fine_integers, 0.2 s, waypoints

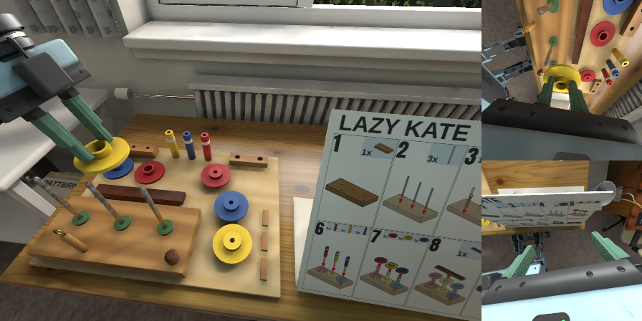R 320 -418 342, 0 0 -100, 0 -100 0, 110. L 473 199 212, -9 -31 -94, 95 -31 1, 29. Base. Head -3 46. Camera 241 -4 409, 69 -3 -72, -5 -100 0
32017,-41788,34201,-31410,-6,-1,11000,47338,19906,21169,23622,17063,-3898,2874,0,0,0,-485,8071

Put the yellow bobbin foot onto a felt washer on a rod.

32005,-41771,34239,-31419,-6,-13,11000,44775,21514,21668,24915,15496,-4226,2144,-3,11,0,-492,8065
